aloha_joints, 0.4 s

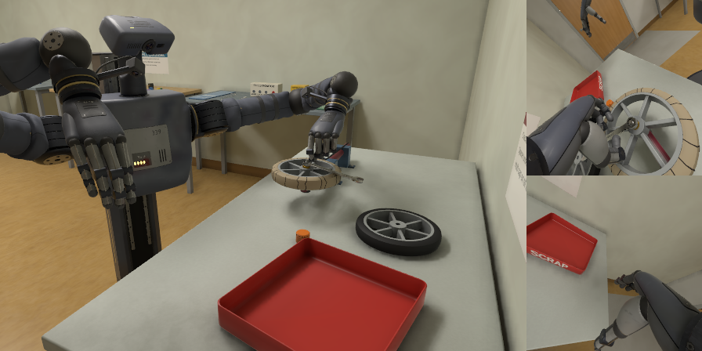R joints 126 51 -96 106 87 -84 56, 530 -210 222, 0 0 -100, 100 0 0, 96, tips 15 -12 123, 21 106 124, 4 106 125, -13 107 122, -28 104 102. L joints 115 79 -97 102 126 -77 -45, 451 330 132, 2 -5 -100, -35 94 -5, 15, tips 17 -25 106, 17 -68 107, 7 -43 74, -10 -40 66, -21 -39 59. Torso joints 499. Base. Camera 1096 -352 434, -74 57 -35, 61 79 0
[2.006, 1.379, -1.692, 1.782, 2.208, -1.349, -0.782, 0.16, 0.017, -0.025, 0.106, 0.017, -0.068, 0.107, 0.007, -0.043, 0.074, -0.010, -0.040, 0.066, -0.021, -0.039, 0.059, 2.195, 0.885, -1.669, 1.854, 1.526, -1.464, 0.971, 1.00, 0.015, -0.012, 0.123, 0.021, 0.106, 0.124, 0.004, 0.106, 0.125, -0.013, 0.107, 0.122, -0.028, 0.104, 0.102, 0.499, 0.000, 0.000, 0.000]

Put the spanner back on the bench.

[1.989, 1.459, -1.685, 1.916, 2.185, -1.313, -0.741, 0.18, 0.016, -0.024, 0.106, 0.017, -0.070, 0.107, 0.007, -0.043, 0.075, -0.009, -0.040, 0.066, -0.021, -0.039, 0.060, 2.195, 0.885, -1.669, 1.853, 1.525, -1.464, 0.971, 1.00, 0.015, -0.012, 0.123, 0.021, 0.106, 0.124, 0.004, 0.106, 0.125, -0.013, 0.107, 0.122, -0.028, 0.104, 0.102, 0.499, 0.000, 0.000, 0.001]
